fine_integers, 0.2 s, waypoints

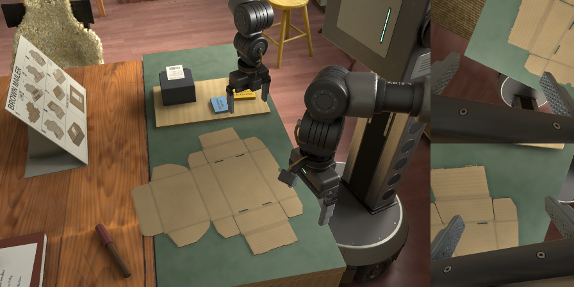R 435 -87 891, 1 -3 -100, -100 -5 -1, 110. L 523 352 948, 2 1 -100, 0 -100 -1, 110. Base. Camera 927 797 1670, -28 -67 -69, -90 42 -4
43534,-8671,89062,22609,-21571,405,11000,52289,35179,94770,-31340,24,-320,11000,0,0,0

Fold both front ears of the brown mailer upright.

43931,-8387,85409,22569,-21556,399,7000,51574,33867,94494,-31134,4110,-201,7193,-30,1,-9
